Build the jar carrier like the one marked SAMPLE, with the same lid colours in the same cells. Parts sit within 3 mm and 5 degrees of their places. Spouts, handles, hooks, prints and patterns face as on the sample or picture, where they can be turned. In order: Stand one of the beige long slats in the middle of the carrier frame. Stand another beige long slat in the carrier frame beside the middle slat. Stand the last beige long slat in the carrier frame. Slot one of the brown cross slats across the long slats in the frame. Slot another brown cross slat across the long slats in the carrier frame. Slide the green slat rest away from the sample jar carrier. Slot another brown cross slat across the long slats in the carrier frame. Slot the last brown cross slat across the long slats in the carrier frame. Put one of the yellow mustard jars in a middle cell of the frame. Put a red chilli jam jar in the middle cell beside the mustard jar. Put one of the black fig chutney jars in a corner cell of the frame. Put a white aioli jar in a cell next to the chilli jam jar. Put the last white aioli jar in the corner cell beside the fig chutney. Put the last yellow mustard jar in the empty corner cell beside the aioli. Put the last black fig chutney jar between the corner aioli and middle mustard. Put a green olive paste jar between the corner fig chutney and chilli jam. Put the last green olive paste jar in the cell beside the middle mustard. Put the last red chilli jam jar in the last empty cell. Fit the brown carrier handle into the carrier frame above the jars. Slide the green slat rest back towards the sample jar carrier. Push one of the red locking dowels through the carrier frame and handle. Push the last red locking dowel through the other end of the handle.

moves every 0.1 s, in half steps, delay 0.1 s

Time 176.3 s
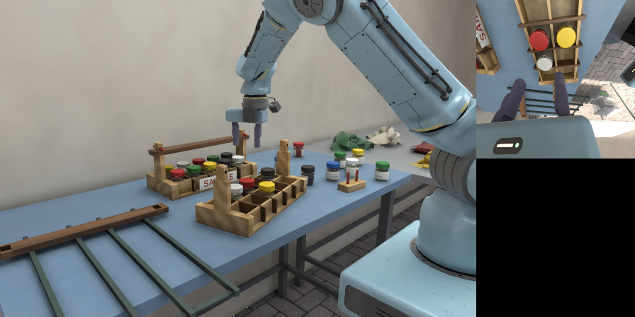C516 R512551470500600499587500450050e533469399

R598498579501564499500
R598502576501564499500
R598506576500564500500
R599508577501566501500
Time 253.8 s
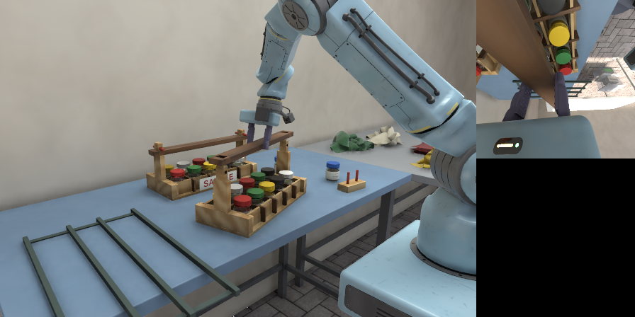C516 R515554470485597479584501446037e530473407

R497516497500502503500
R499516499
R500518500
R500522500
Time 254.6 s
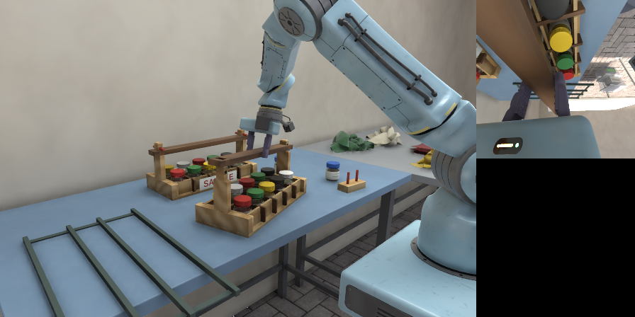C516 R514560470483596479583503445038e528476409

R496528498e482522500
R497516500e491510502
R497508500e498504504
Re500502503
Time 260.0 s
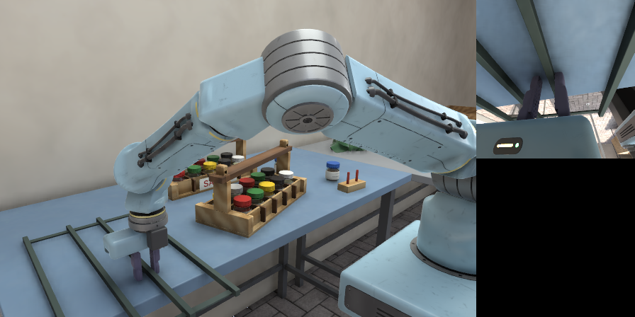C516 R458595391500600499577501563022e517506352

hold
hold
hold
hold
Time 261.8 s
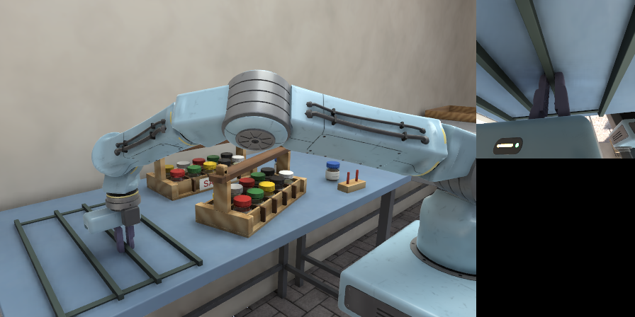C516 R438595415501600499577500564010e505518378

hold
hold
hold
R500502500500500500511
hold
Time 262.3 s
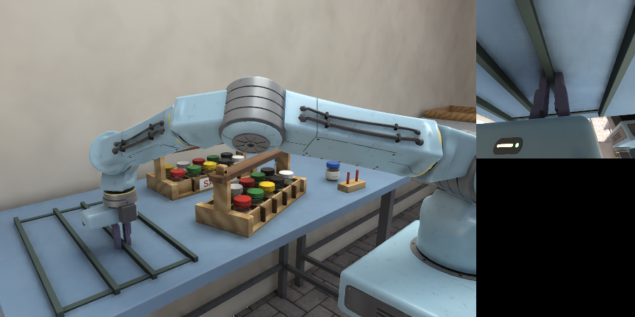C516 R436595417500600499577500564009e504520381

hold
hold
R501500499
R504500502
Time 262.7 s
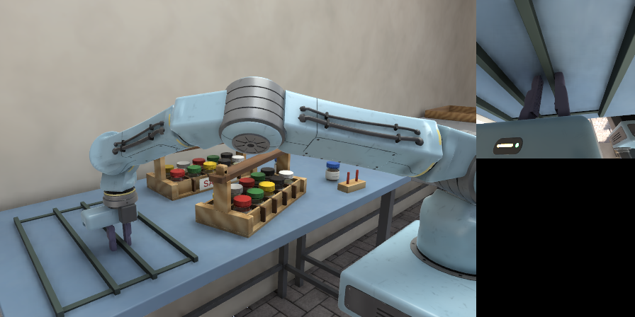C516 R436595417500600499577500564020e504520381

R506488503
R503468503
R500444500
R497424500
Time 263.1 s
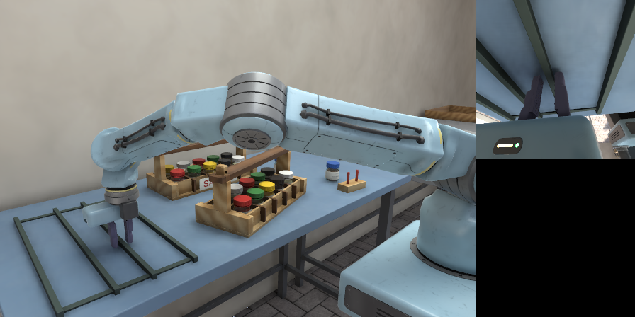C516 R437591418500600499577500564021e505515381

R499404501
R501386501
R500378500
R499380499
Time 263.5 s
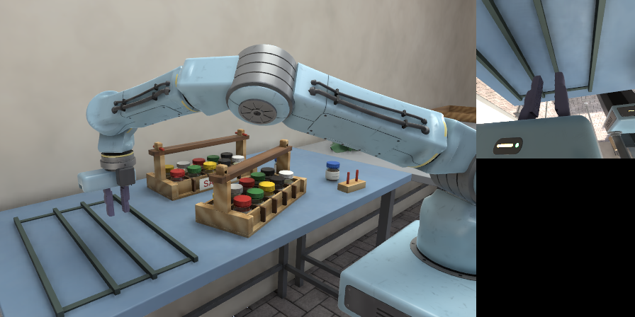C516 R437568418500600499577501564021e509503383

R500402500
R500430500
R500460500
hold
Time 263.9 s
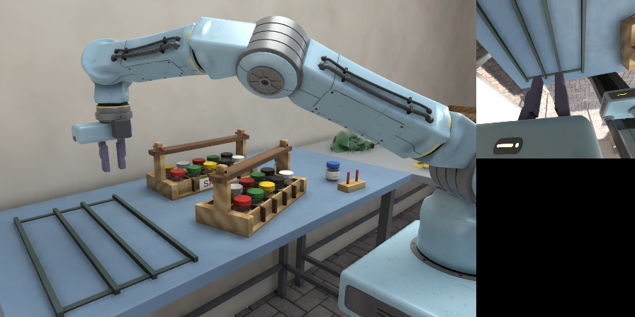C516 R437550418500600499577500564021e512498387

hold
hold
hold
R500498500
R500490500e497494494
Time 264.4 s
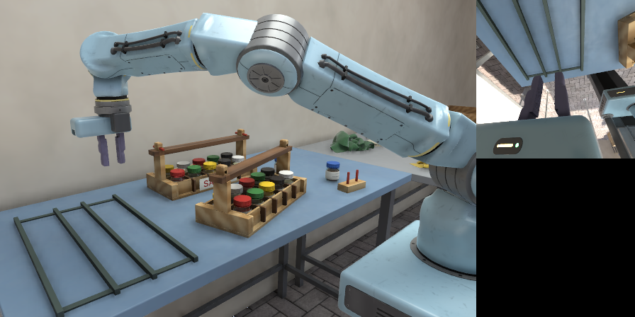C516 R437548418500600499577500564021e512497387

R500474500e499478493
R499460499e500462497
R500452500e501454501
R500450500e501452501
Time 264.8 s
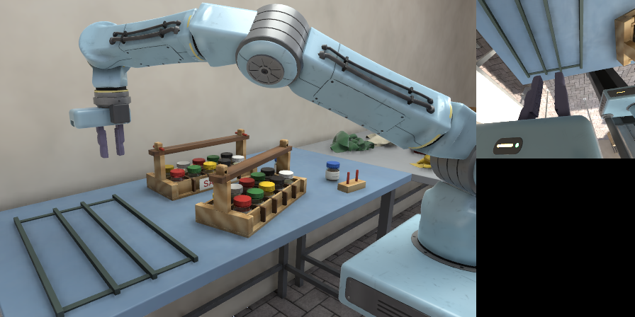C516 R437541418500600499577500564021e512490387

R500456500e500454500
R500468500e500460497
R500484500
hold
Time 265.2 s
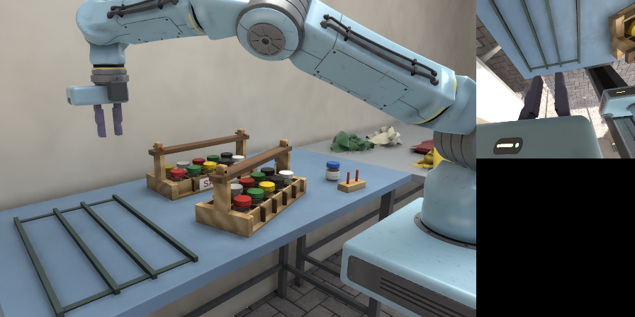C516 R437533418500600499577500564021e512483387

hold
hold
hold
R524496497499510499500
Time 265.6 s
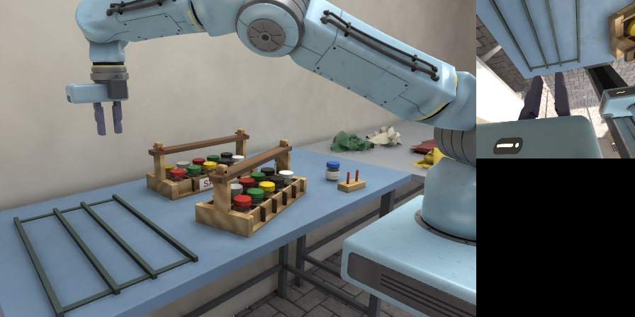C516 R437532418500600499577500564021e512482387

R551494497497520497500
R580496508495534494500
R599508529493550490500
R608516542494558487500
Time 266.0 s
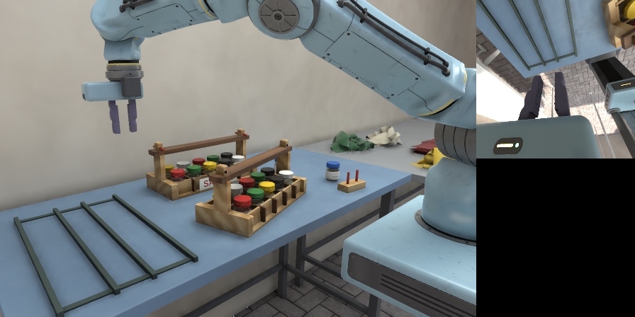C516 R447532418503600496586500551021e517475381

R608518548492560485500
R605520553492560483500
R603522558495560480500
R603524558498560480500e502494517
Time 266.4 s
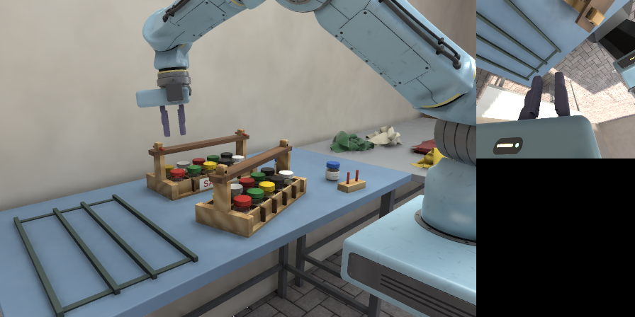C516 R471536428510599488599491510021e522467380

R600524557498560480500e496500522
R600526560498560477500e491504532
R598526560500556476497e490510539
R596526559503556476500e487516542
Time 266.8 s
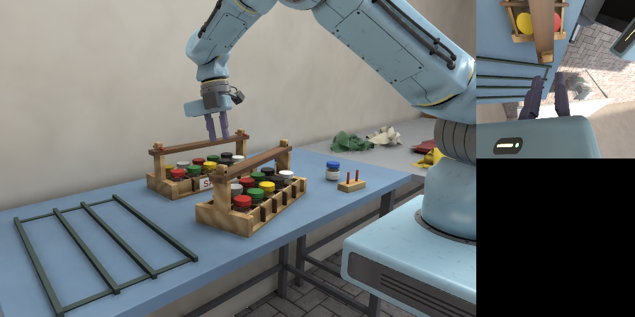C516 R493542441518596479590476465021e522466386

R598526560503556476500e485520549
R595526560503554473500e482526554
R596528561504556472500e480532561
R595528563506554471500e481538566
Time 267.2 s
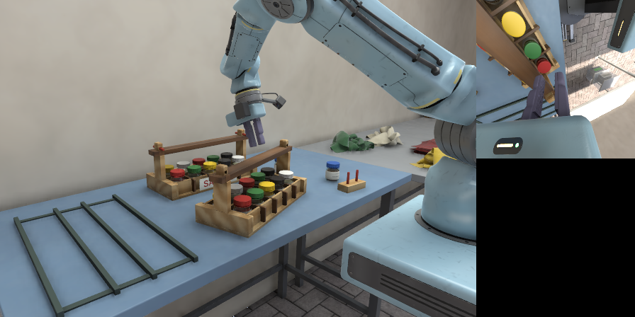C516 R514548455525592471562462431018e519470396

R596528564507554469500e482544573
R593528561507552469500e485550576
R595530563509552468500e490552582
R596532564510550467500e494558586
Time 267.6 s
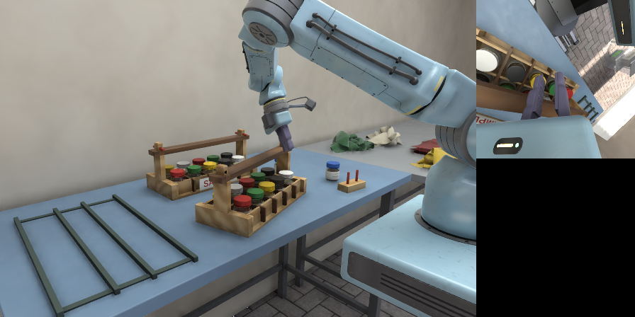C516 R538555470533587463513457411018e514482417

R594532566512550465500e500564589
R593532564512550465500
R593532564512548462500
R594534566513546461500
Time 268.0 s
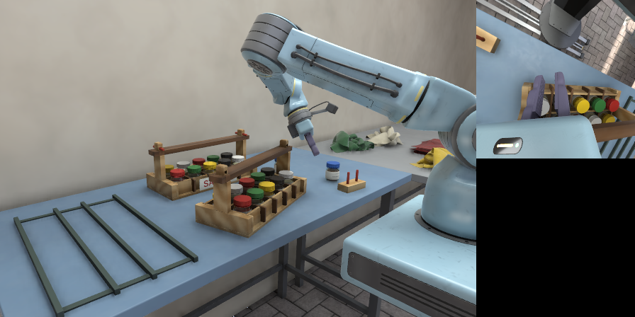C516 R555561483538582456473465410018e515492432

R592536563515544463500
R586536560513542464500
R573534550512536468500
R553530538510526475500
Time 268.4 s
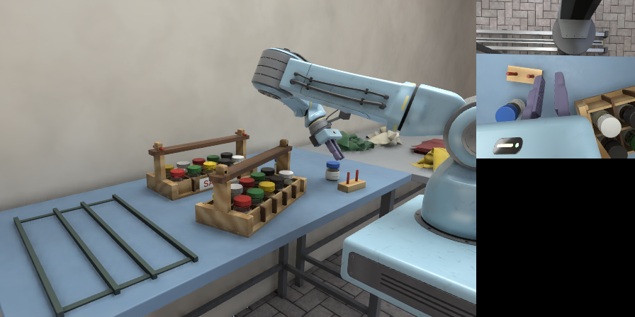C516 R576568497544574450436486424018e522507452

R536524524508516485500
R515514511505506493500
hold
hold
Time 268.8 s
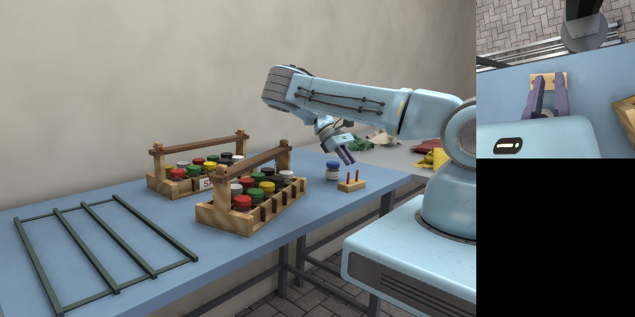C516 R584574503546571447425499434018e527515460

R500500500
R500502500
R497516503
R497532506
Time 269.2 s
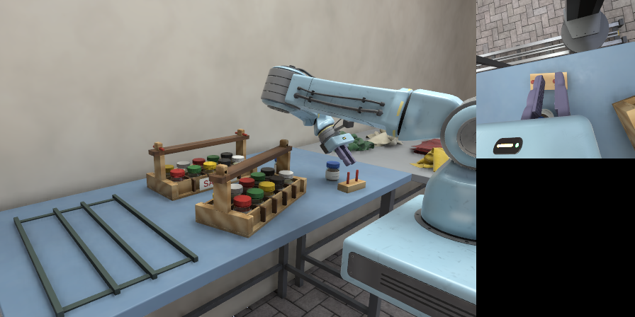C516 R584574503547571447426500433018e526515460

R497536506
R500530503
R503520503
R506516503
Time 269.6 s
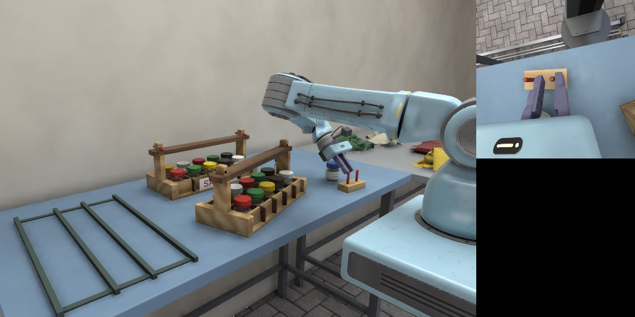C516 R583581504547571447426500433018e527519461

hold
hold
hold
R500500500500500500482
hold
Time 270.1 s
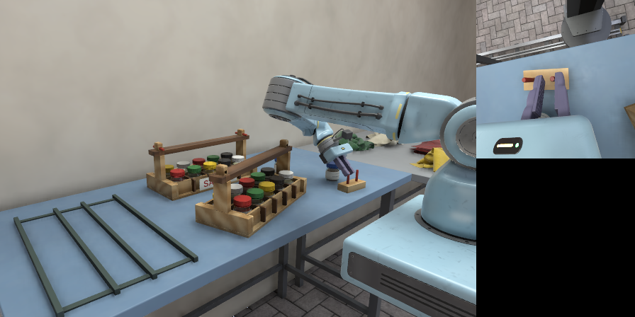C516 R584583504547571447426500433018e528520462

hold
hold
hold
hold
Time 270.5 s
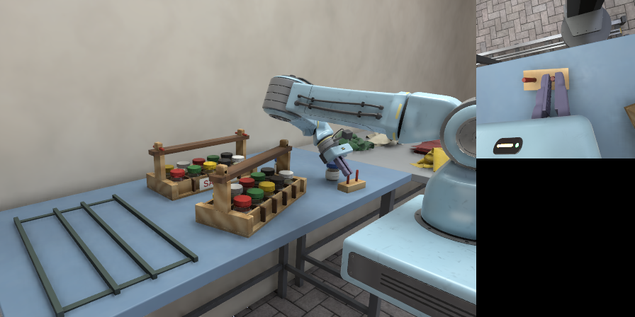C516 R584583504547571447426500433007e528520462

R500492500
R500478500e499492499
R500466500e496484493
R500462500e499478496
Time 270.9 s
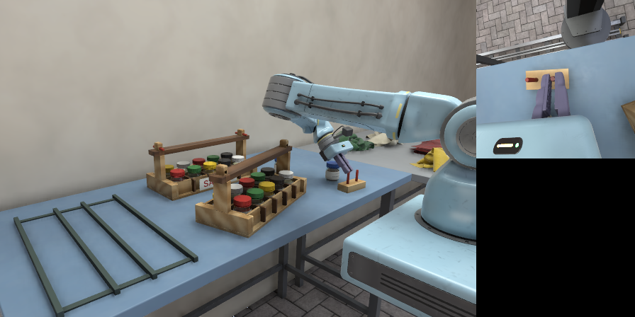C516 R584579504547571448426500433007e527519461

R494458500504500507500e498464491
R483456496512500519500
R469456493521498532500
R459460491529496544500
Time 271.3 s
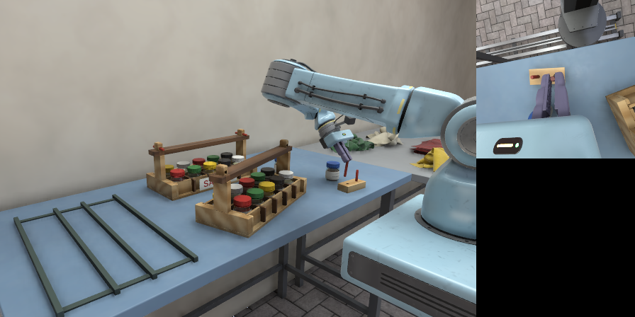C516 R582570504539579452426496433007e527511459

R454462491534496550500
R451466490537496550500
R449468492538494551500e504416451
R452472492539492549500
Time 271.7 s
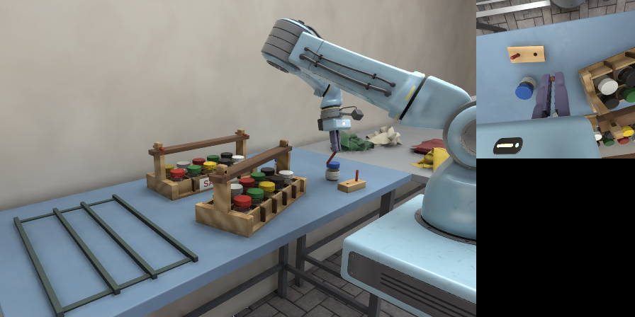C516 R570562501503598480433487427007e526487447

R449474492541494549500
R451478490542494546500
R451480490544494546500e517444463
R452484492546494545500e517456471
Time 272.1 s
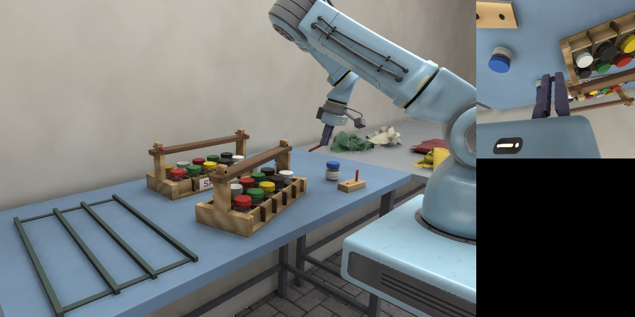C516 R560557500471596507440488421007e529474440

R454494493543494542500e518468487
R458504492539496537500e515482502
R468516494531498528500e511500515
R480528496522498518500
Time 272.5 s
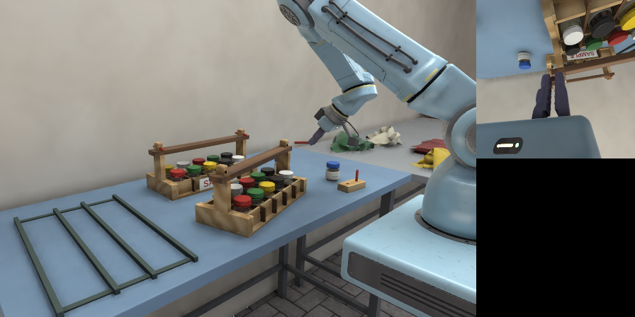C516 R550557498443575535446498416007e533468437

R493526498511500509500
R497514500
hold
hold
